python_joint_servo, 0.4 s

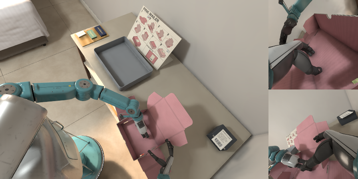R joints 14 30 17 89 103 -62 10, 520 -309 925, 15 97 -17, 99 -14 3, 96, tips 15 -12 123, 21 106 124, 4 106 125. L joints 78 -11 -86 46 92 -47 -55, 526 -175 818, 20 -5 -98, 15 99 -2, 61, tips 15 -11 124, 21 -87 125, 4 -86 126. Torso joints 263. Base. Camera 304 -245 1767, 34 31 -89, 79 -60 9
right.servo_j([0.240, 0.525, 0.298, 1.555, 1.803, -1.085, 0.172])
right.gripper.move(0.096)
right.move_thumb(0.015, -0.012, 0.123)
right.move_index(0.021, 0.106, 0.124)
right.move_middle(0.004, 0.106, 0.125)
left.servo_j([1.370, -0.195, -1.499, 0.803, 1.604, -0.822, -0.956])
left.gripper.move(0.061)
left.move_thumb(0.015, -0.011, 0.124)
left.move_index(0.021, -0.087, 0.125)
left.move_middle(0.004, -0.086, 0.126)
torso.move(0.263)
base.move(0.000, 0.000, 0.000)

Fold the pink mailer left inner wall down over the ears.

right.servo_j([0.306, 0.503, 0.229, 1.529, 1.774, -1.076, 0.176])
right.move_thumb(0.015, -0.011, 0.123)
right.move_middle(0.004, 0.105, 0.125)
left.servo_j([1.377, -0.069, -1.535, 0.911, 1.617, -0.784, -0.910])
left.gripper.move(0.066)
left.move_thumb(0.015, -0.005, 0.125)
left.move_index(0.021, -0.086, 0.125)
